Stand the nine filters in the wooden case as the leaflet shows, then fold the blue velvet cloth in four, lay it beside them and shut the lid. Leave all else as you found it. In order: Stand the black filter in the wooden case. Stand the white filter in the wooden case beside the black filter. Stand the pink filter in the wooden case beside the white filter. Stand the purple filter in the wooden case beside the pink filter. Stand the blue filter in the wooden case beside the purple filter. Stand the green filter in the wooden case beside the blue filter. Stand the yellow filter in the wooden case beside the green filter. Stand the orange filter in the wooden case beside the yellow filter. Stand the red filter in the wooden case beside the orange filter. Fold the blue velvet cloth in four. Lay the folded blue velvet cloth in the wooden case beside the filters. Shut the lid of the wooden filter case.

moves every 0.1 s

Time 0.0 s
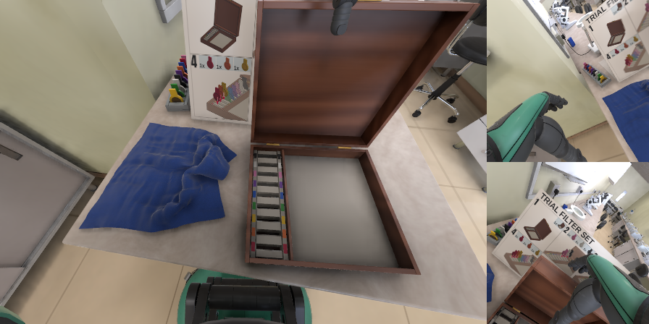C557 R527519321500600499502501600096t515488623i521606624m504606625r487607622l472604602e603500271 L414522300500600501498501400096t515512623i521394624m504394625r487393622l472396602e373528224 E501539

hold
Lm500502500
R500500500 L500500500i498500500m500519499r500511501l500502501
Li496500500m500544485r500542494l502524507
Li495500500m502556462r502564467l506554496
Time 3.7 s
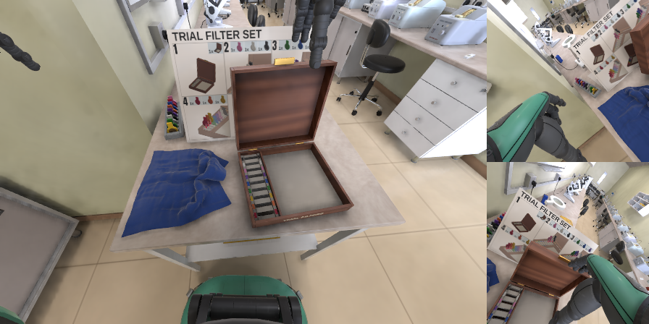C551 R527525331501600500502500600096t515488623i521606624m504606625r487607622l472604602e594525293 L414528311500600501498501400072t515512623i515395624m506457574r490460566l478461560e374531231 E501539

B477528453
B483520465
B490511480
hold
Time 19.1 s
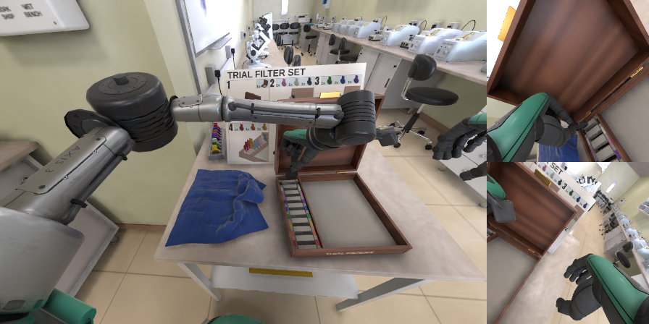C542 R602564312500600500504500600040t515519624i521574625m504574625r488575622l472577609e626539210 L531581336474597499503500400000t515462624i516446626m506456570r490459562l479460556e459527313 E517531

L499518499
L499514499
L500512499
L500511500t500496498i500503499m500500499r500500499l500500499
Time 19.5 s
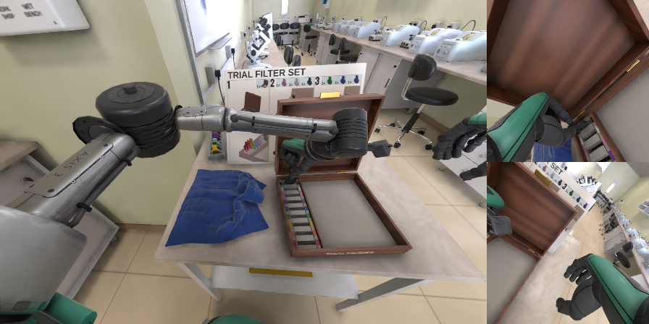C542 R602564312500600500504500600040t515519624i521574625m504574625r488575622l472577609e626539210 L531587336474597499503500400000t515462624i516446626m506456570r490459562l479460556e459531313 E517531

L500510500
L499510500
hold
L500502500
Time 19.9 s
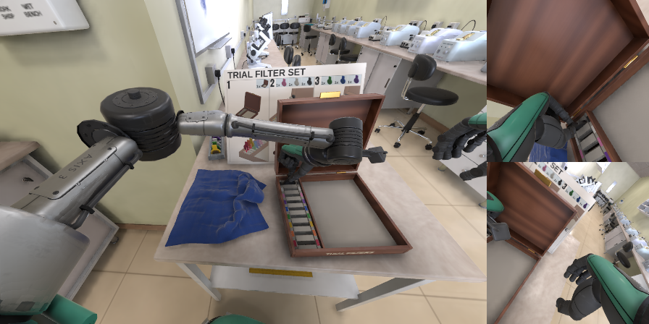C542 R602564312500600500504500600040t515519624i521574625m504574625r488575622l472577609e626539210 L531591336474597499503500400000t515462623i516445626m506456569r490459562l478460555e459533313 E517531

hold
hold
hold
Lt500498500i500502500
Lt500501500i500501500
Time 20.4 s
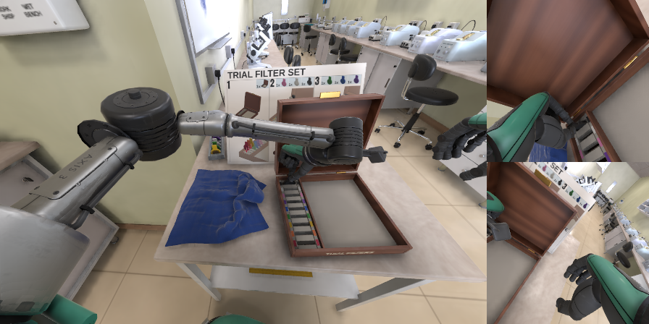C542 R602564312500600500504500600040t515519624i521574625m504574625r488575622l472577609e626539210 L531590336474597499503500400000t515462624i516445626m506456569r490459562l478460555e460533313 E517531

Li500499500
Lt500502500i500498500
hold
Li500498500
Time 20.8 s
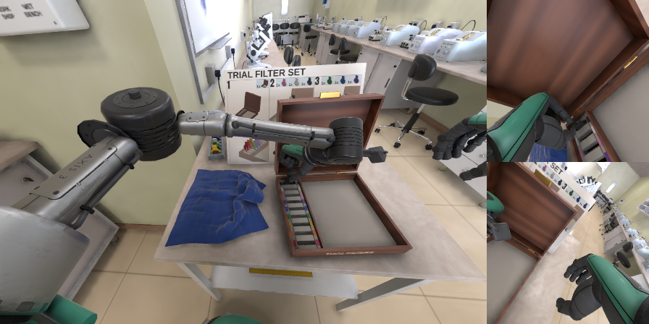C542 R602564312500600500504500600040t515519624i521574625m504574625r488575622l472577609e626539210 L531590336474597499503500400000t515464624i516444626m506456569r490459562l478460555e460533313 E517531

Lt500501500i499497499m500500502r500500502l500500501
Ll500501502
L500495500m500501503l501501503e501494499
L500488500i500499500m500500502r500500502
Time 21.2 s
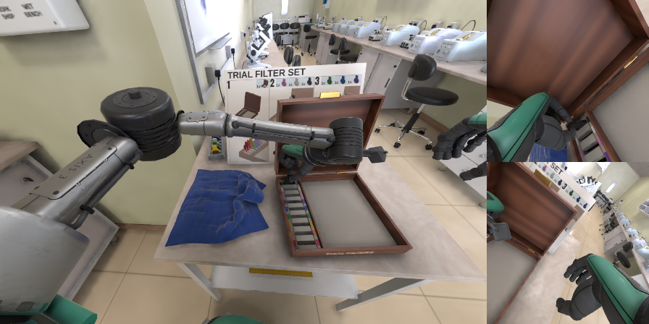C542 R602564312500600500504500600040t515519624i521574625m504574625r488575622l472577609e626539210 L531590336474597499503500400001t515465624i516441625m506457572r490459563l478461557e460532313 E517531

L496480498t500501501m500500502r500500502
L489476494500499499500l500500501
L477478492501499498500m500500501r500501501l500500501e474484502
L462488491500499496500m500500501e459481501
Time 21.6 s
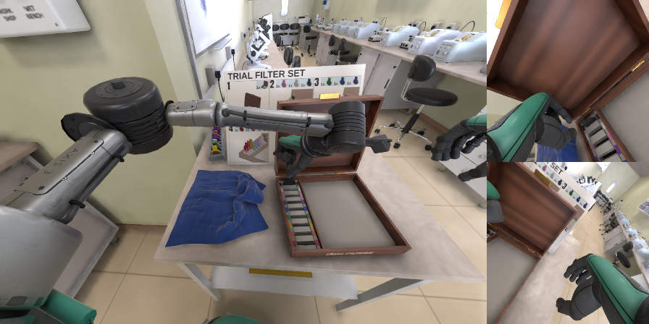C542 R602564312500600500504500600040t515519624i521574625m504574625r488575622l472577609e626539210 L527582334476597500504501400002t514466625i516441625m506457573r490459565l479461559e455528314 E517531

L450497497500498495500e446487499
L446499509500498495500e439497496
L447500521500498495500e440502492
L450500530499499496500e443503488
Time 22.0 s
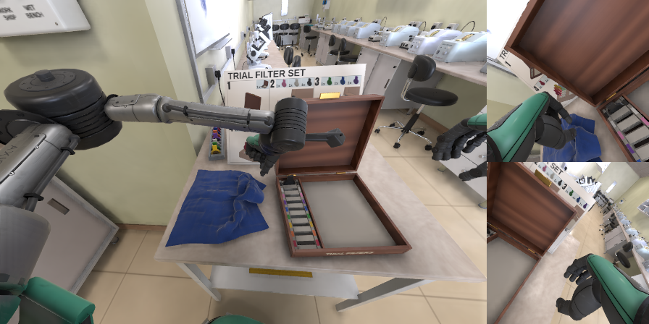C542 R602564312500600500504500600040t515519624i521574625m504574625r488575622l472577609e626539210 L507581337483599500506501400002t514466625i516441625m506457574r490460566l479461559e432525312 E517531

L454499535500499496500e452506486
L457500538500499496500e457510485
L459501540500498496500
L461499543500498497500
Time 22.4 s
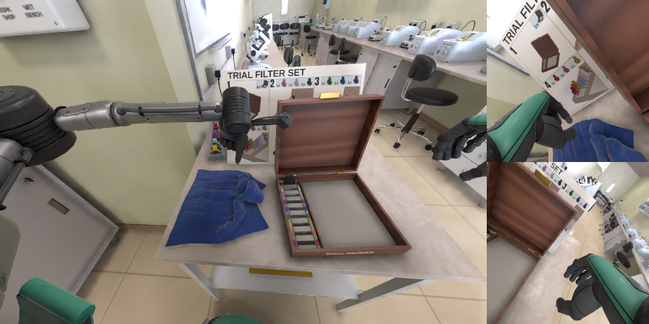C542 R602564312500600500504500600040t515519624i521574625m504574625r488575622l472577609e626539210 L490581351489599499508500400002t514466625i516441625m506457574r490460566l479461559e414528306 E517531

L464499545501499497500
L466500546501499496500
L468500547501499496500
L470500549501498496500e495502497
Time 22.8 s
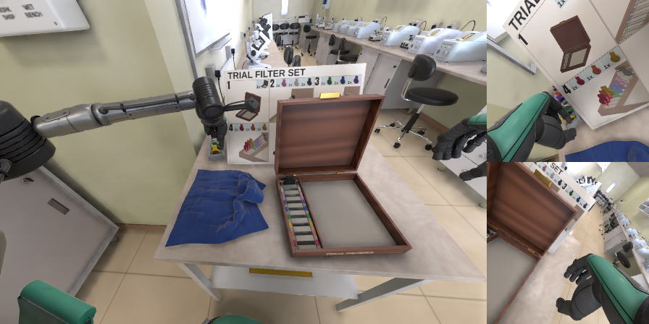C542 R602564312500600500504500600040t515519624i521574625m504574625r488575622l472577609e626539210 L476581370494600500509500400002t514466625i516441625m506457574r490460566l479461559e407531303 E517531

L474501548501498496500e500502500
L479502544501499495500e504503503
L486506533501499496500e506503504
L492510520
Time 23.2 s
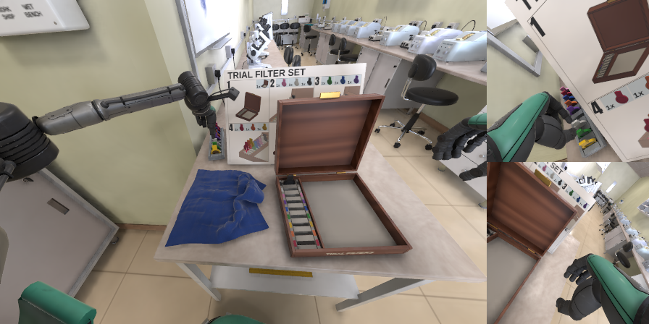C542 R602564312500600500504500600040t515519624i521574625m504574625r488575622l472577609e626539210 L467582387499600500511500401002t514466625i516441625m506457574r490460566l479461559e408531303 E517531

L498510509
L500507503
L501501501500500500500
L500499500
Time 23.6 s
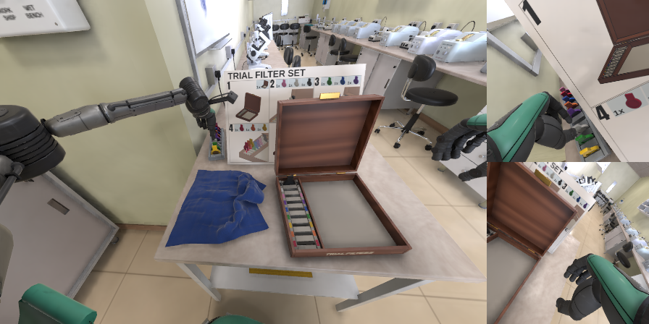C542 R602564312500600500504500600040t515519624i521574625m504574625r488575622l472577609e626539210 L467585390500600500511500401002t514466625i516441625m506457574r490460566l479461559e409533304 E517531

hold
L500501499
L501506499
L501511500
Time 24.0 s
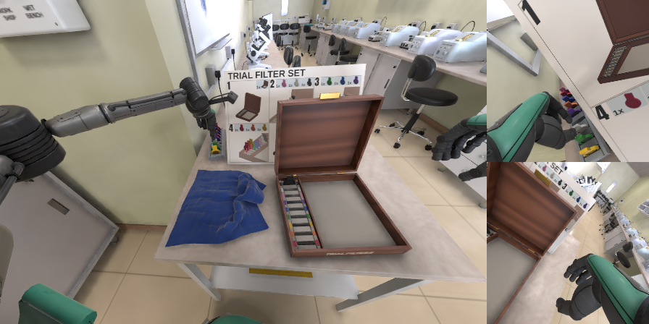C542 R602564312500600500504500600040t515519624i521574625m504574625r488575622l472577609e626539210 L467586389500600500511500401002t514466625i516441625m506457574r490460566l479461559e409533304 E517531

L501512500
L500510500
L500506499
hold
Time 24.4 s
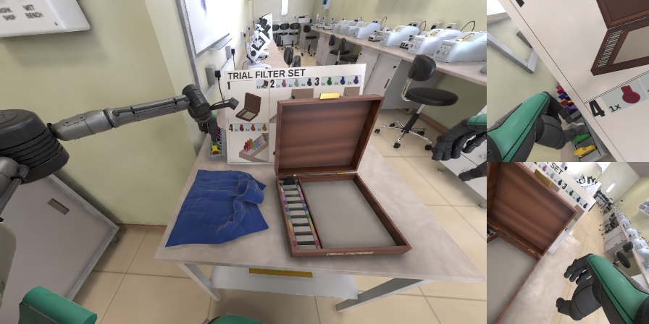C542 R602564312500600500504500600040t515519624i521574625m504574625r488575622l472577609e626539210 L467590389500600500511500401002t514466625i516441625m506457574r490460566l479461559e409534304 E517531

hold
Lt501496500i500501501
Lt500494500i500504501
Lt500494500
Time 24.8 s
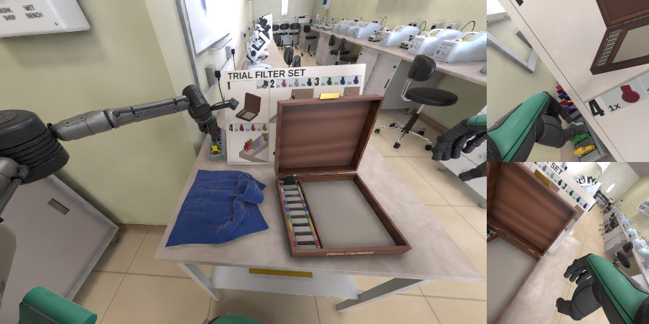C542 R602564312500600500504500600040t515519624i521574625m504574625r488575622l472577609e626539210 L467590389500600500511500401000t515463625i516442626m506457574r490460566l479461559e409534304 E517531

Lt500494499i501507499
Li501506498
Lt501492497i502510497m500500498r500499498l500500498
Lt501490496i502510496m500500497r500500497l501500497
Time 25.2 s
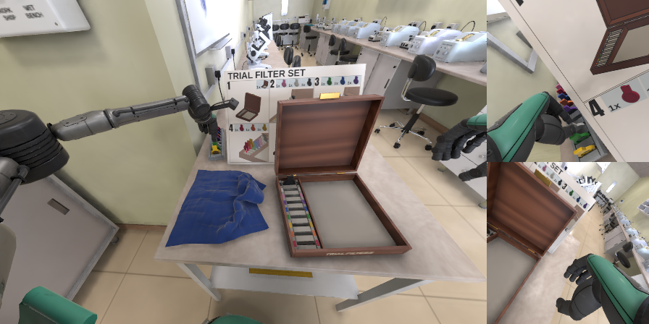C542 R602564312500600500504500600040t515519624i521574625m504574625r488575622l472577609e626539210 L467590389500600500511500401000t515461625i516445626m506457574r490460565l479461559e409534304 E517531

L500500499i502511496
L500499497m500500497r500500497l501499497
L500499494i501510497m500500497r500500497
L500499492
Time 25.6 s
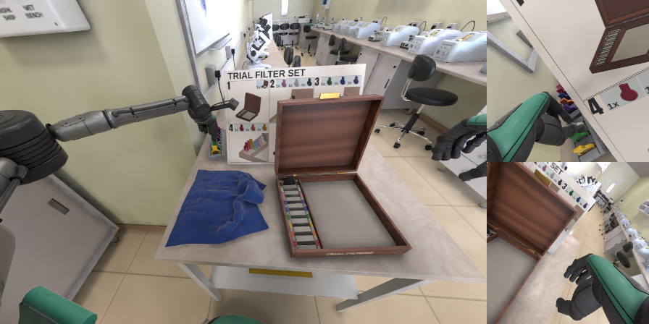C542 R602564312500600500504500600040t515519624i521574625m504574625r488575622l472577609e626539210 L467590388500600500511500401000t515460624i516445626m506457570r491460561l479460555e409534304 E517531

L500500489t501490497m500500497r500500497l500500498
L501500487
L501500486m500500497r500499497l500500498
L501500486
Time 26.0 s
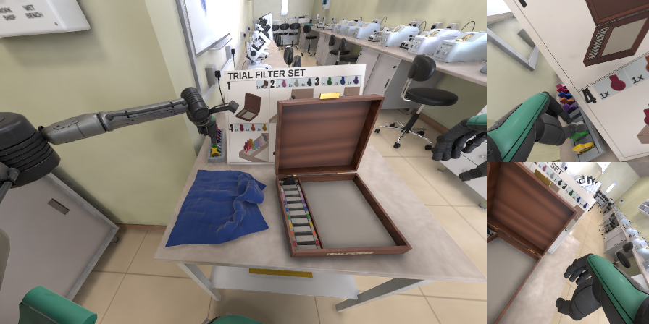C542 R602564312500600500504500600040t515519624i521574625m504574625r488575622l472577609e626539210 L467590384500600500511500401000t515460624i516445626m507456567r491460559l479460553e406534302 E517531

L500500487i502511496m500500497l500499498
L500500488r499499499
L500500490
L501500492m500499498r499499499l500499499
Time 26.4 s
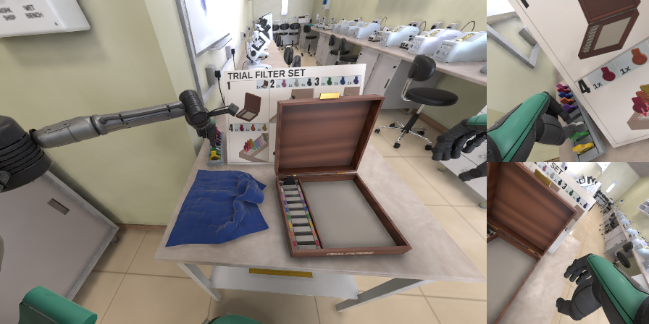C542 R602564312500600500504500600040t515519624i521574625m504574625r488575622l472577609e626539210 L467590379500600500511500401000t515460624i516445626m507456564r490459557l479459551e404535300 E517531

hold
L500500498
Lr500498499
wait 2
L500499502t501492497i501509497
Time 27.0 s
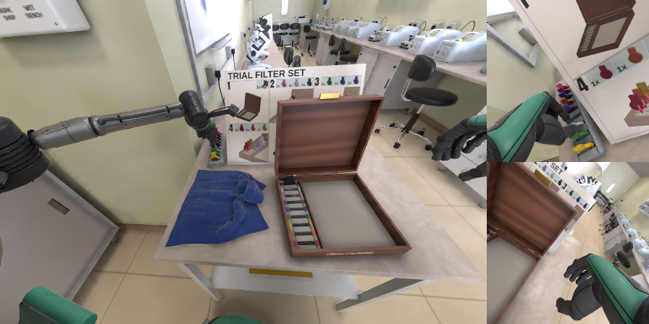C542 R602564312500600500504500600040t515519624i521574625m504574625r488575622l472577609e626539210 L467590378500600500511500401000t515460624i516445626m507455563r490457556l478458551e403535300 E517531

L500498504t501493498i501508498m500500501r500501501l500500501
L500493504t501494498i501507498m500500502r500501502l500501502
L500486502m500500503r500501503
L500478501i501506498m500501503l501501502e499490499
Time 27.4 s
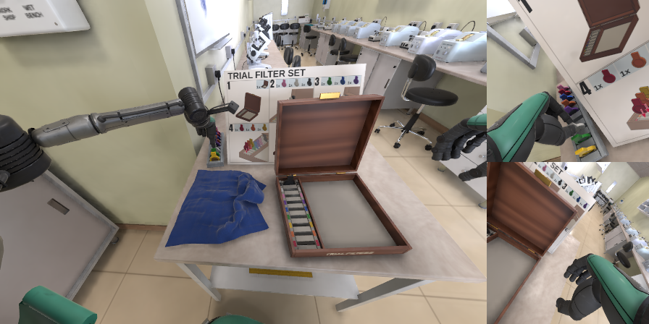C542 R602564312500600500504500600040t515519624i521574625m504574625r488575622l472577609e626539210 L467588380500600500511500401000t515461625i516445626m507455564r490458558l478459552e404534301 E517531

L501472499t501494498r500501502l501500502
L505466495i501505498m500500502l501500502
L512463489500501500500m500500502r500501501
L524474478t501495499r500500501
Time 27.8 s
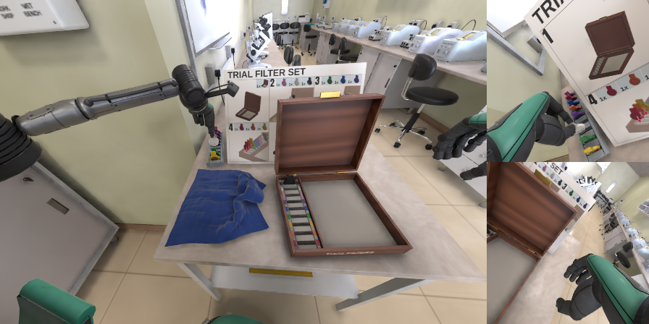C542 R602563312500600500504500600040t515519624i521574625m504574625r488575622l472577609e626539210 L469575378500600500511500401000t515460624i516445626m507456567r490459560l479459554e404529300 E517531

L535489468500501500500
L540498462500501500500m500500501r500500501e512493507
L540500460499502500500l500501501
L539500459499502500500
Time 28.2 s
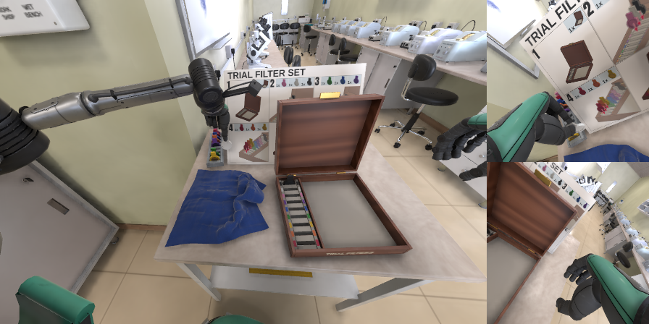C542 R602564312500600500504500600040t515519624i521574625m504574625r488575622l472577609e626539210 L484572364500600501509501400000t515461625i516445626m507456569r490459561l479460555e408527303 E517531

L539502459499502500500
L539501460
L540501460500502500500e526494512
L541501461e530491512
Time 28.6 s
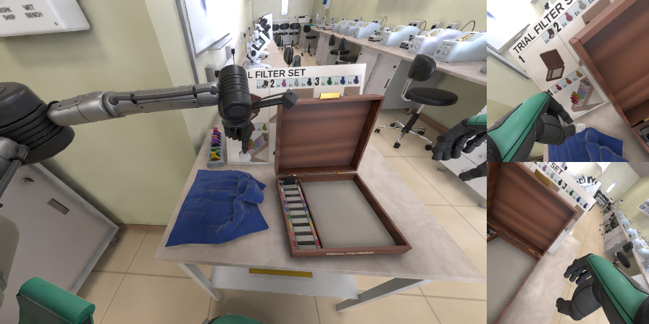C542 R602564312500600500504500600040t515519624i521574625m504574625r488575622l472577609e626539210 L500573348500600500507500400000t515461625i516445626m507456569r490459561l478460555e417526307 E517531

L542501463500502500500
L545502467499502500500
L547503472
L545504480499502500500
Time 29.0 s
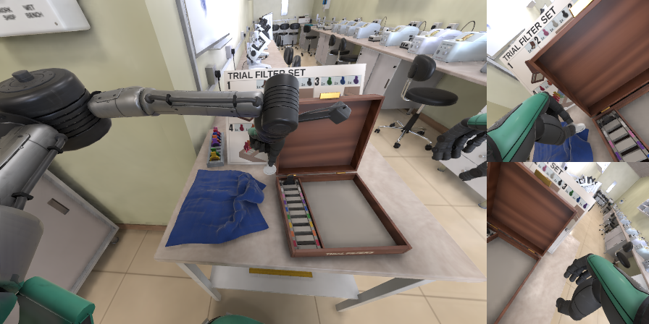C542 R602564312500600500504500600040t515519624i521574625m504574625r488575622l472577609e626539210 L517574334500600500504500400000t515461625i516445626m507456569r490459561l478460555e433524312 E517531

L540505487500502499500e538500505
L530505492e529498502
L521504495
L511501498500501500500
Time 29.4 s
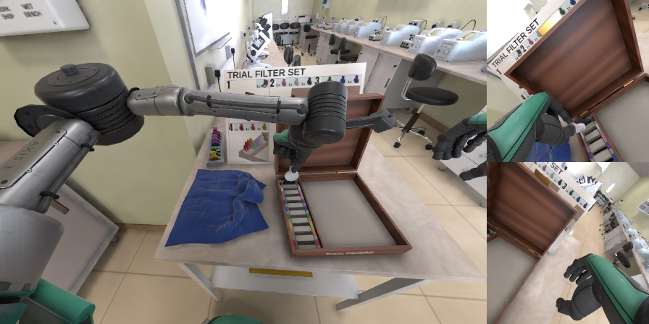C542 R602564312500600500504500600040t515519624i521574625m504574625r488575622l472577609e626539210 L530576330500600500503500400000t515461625i516445626m507456569r490459561l478460555e446524314 E517531

hold
hold
hold
L499506500501498500500
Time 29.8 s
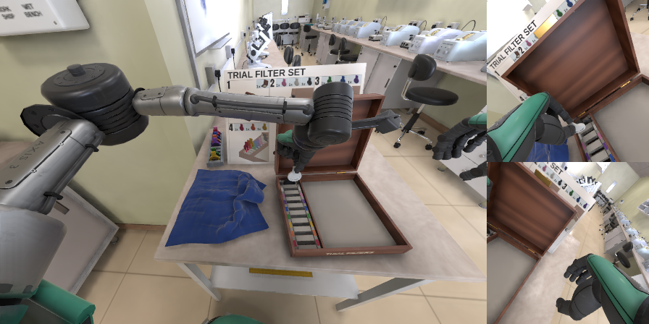C542 R602564312500600500504500600040t515519624i521574625m504574625r488575622l472577609e626539210 L532576330500600500502500400000t515461625i516445626m507456569r490459561l478460555e447524314 E517531

L499514500502497501500
L500520500502497501500
L500521500502498501500
L500518500
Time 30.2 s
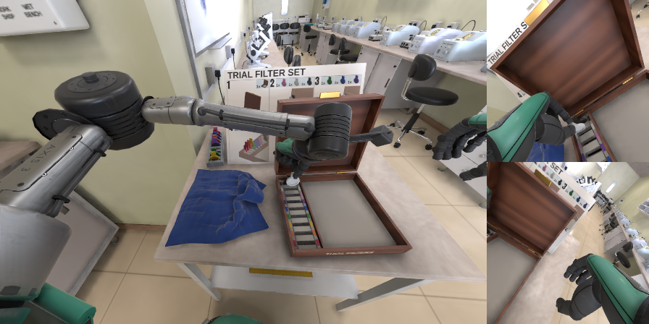C542 R602564312500600500504500600040t515519624i521574625m504574625r488575622l472577609e626539210 L531583330499600502506502400000t515461625i516445626m507456569r490459561l478460555e449527314 E517531

L499514499501499501500
L500511500
L500510500
L500510500
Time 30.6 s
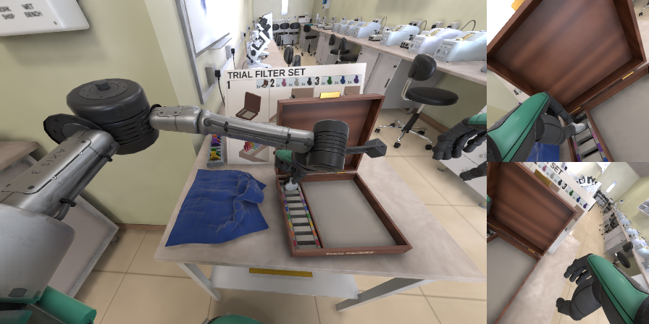C542 R602564312500600500504500600040t515519624i521574625m504574625r488575622l472577609e626539210 L531588331498600503506503400000t515461625i516445626m507456569r490459561l478460555e450530314 E517531

L499510499
hold
L500502500
hold
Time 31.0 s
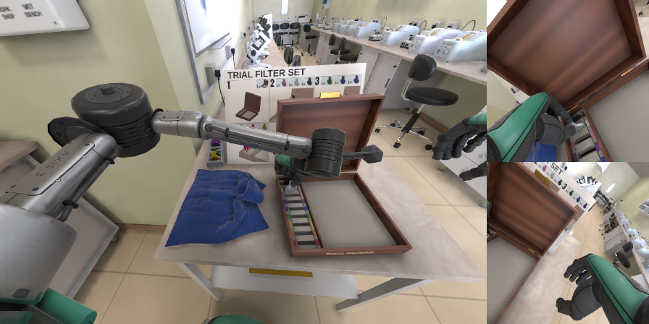C542 R602564312500600500504500600040t515519624i521574625m504574625r488575622l472577609e626539210 L531590330498600503506503400000t515461625i516445626m507456569r490459561l478460555e450531314 E517531

hold
hold
Lt500497499i500502499
Lt500499500i500501500
